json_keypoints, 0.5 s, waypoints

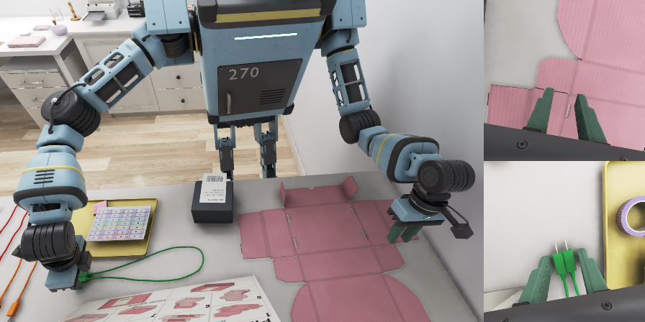R 496 -572 17, -1 -18 -98, -100 3 1, 36. L 600 251 97, 16 -9 -98, -12 -99 7, 30. Base. Camera 787 -212 693, -66 15 -74, 21 98 1
{"right": {"points": [498.0, -550.3, 135.1, 524.4, -572.6, 16.8, 468.3, -571.1, 17.3]}, "left": {"points": [580.5, 261.5, 214.7, 597.1, 226.1, 98.6, 603.0, 275.2, 95.1]}, "base": [0.0, 0.0, 0.000]}

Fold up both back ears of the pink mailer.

{"right": {"points": [490.9, -503.0, 188.8, 521.2, -524.0, 71.2, 465.4, -529.7, 71.2]}, "left": {"points": [580.6, 261.7, 215.0, 597.1, 226.2, 98.9, 603.1, 275.4, 95.3]}}
